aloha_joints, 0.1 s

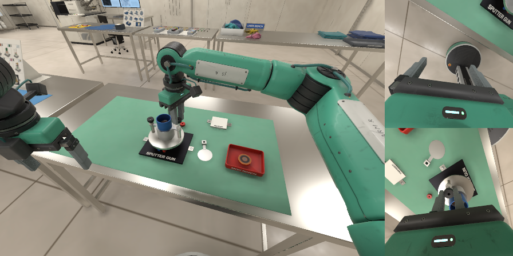R joints 98 12 -85 88 -82 97 -156, 566 38 158, -1 -1 -100, -80 61 1, 23. L joints 106 72 -76 138 116 -105 70, 347 300 207, 0 0 -100, 0 -100 0, 110. Torso joints 549. Camera 138 0 504, 74 -2 -68, -3 -100 0
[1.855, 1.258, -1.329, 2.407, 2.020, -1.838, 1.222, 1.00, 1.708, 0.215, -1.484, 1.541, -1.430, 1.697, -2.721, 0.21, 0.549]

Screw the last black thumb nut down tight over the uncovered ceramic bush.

[1.856, 1.258, -1.328, 2.407, 2.022, -1.839, 1.222, 1.00, 1.704, 0.215, -1.487, 1.547, -1.442, 1.693, -2.821, 0.00, 0.548]
